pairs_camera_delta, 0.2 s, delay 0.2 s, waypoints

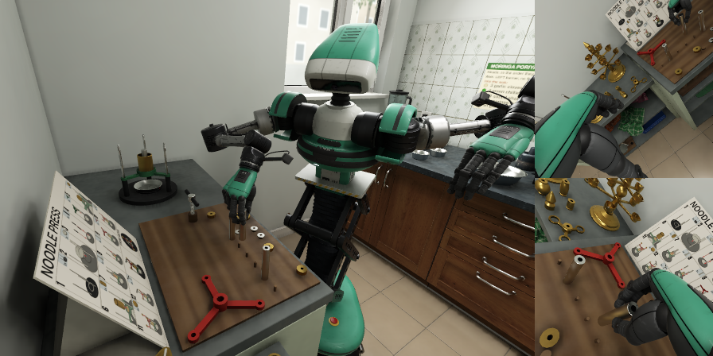R -69 113 756, -5 92 39, -43 33 -84, 12, tips 15 33 124, 23 60 125, 7 61 125, -10 40 58, -21 40 53. L 436 17 571, -5 92 39, 90 -12 42, 96, tips 15 12 123, 21 -106 124, 4 -106 125, -13 -107 122, -28 -104 102. Base. Camera 539, 5 -92 -39

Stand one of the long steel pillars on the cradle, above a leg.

R: position x=-78 y=-67 z=+26 rotation rx=+0.1 ry=-1.4 rz=-0.2 grip=-12 thumb thumb_x=+0 thumb_y=+10 thumb_z=-3 index index_x=-1 index_y=-5 index_z=-1 middle middle_x=+0 middle_y=-5 middle_z=-2 ring ring_x=+0 ring_y=+1 ring_z=-1 little little_x=+0 little_y=+0 little_z=-1 | L: position x=-1 y=-1 z=+0 rotation rx=+0.0 ry=-0.4 rz=+0.0 | base forward=+0 left=+0 turn_left=+0.1
